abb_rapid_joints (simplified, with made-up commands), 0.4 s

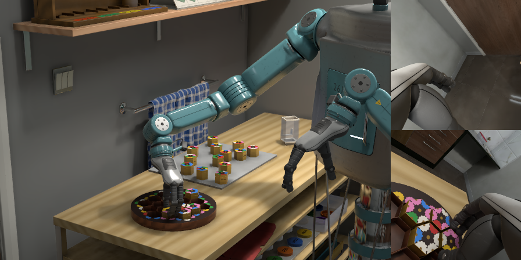R joints 46 26 -36 54 80 -70 -87, 539 -217 47, 11 3 -99, 8 100 3, 36, tips 15 21 124, 22 72 125, 4 72 126. L joints 31 39 -26 139 30 -107 47, 413 216 258, 0 0 -100, -100 0 0, 96, tips 15 12 123, 21 -106 124, 4 -106 125. Torso joints 348. Base. Camera 1230 1255 767, -44 -85 -29, -89 46 0
T_ROB_R: MoveAbsJ [45.9,26.0,-36.4,54.3,79.9,-69.6,-87.1], v10, fine, tool0;
T_ROB_R: g_MoveTo 36.5;
T_ROB_R: Set_thumb [15.2,20.7,124.4];
T_ROB_R: Set_index [21.5,72.3,125.2];
T_ROB_R: Set_middle [3.8,72.1,125.6];
T_ROB_L: MoveAbsJ [31.4,38.8,-25.7,139.1,29.5,-106.8,46.6], v10, fine, tool0;
T_ROB_L: g_MoveTo 96.0;
T_ROB_L: Set_thumb [15.2,12.0,123.1];
T_ROB_L: Set_index [21.2,-105.7,124.2];
T_ROB_L: Set_middle [4.1,-106.2,125.3];
Set_torso [348.0];
Set_base [0.0,0.0,0.0];

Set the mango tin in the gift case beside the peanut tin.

T_ROB_R: MoveAbsJ [40.7,34.0,-33.9,70.5,79.8,-70.6,-75.8], v200, fine, tool0;
T_ROB_R: g_MoveTo 44.6;
T_ROB_R: Set_thumb [15.2,17.0,124.4];
T_ROB_R: Set_index [21.5,76.8,125.2];
T_ROB_R: Set_middle [3.8,77.2,125.6];
T_ROB_L: MoveAbsJ [31.5,38.8,-25.7,139.1,29.5,-106.9,46.6], v10, fine, tool0;
Set_base [0.1,-0.1,0.0];
